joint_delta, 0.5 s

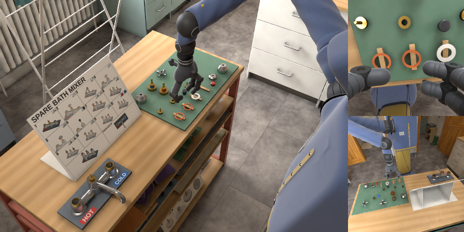R joints 119 47 -127 117 -67 12 -98, 671 -298 95, -3 1 -100, -27 -96 -1, 41, tips 0 -32 159, 15 31 160, -15 31 160. Torso joints 688. Base. Camera 175 694 1192, 33 -58 -74, -88 -48 -1

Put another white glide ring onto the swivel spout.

R461581496487486438427501t500500500i500500500m500500500 B500500500
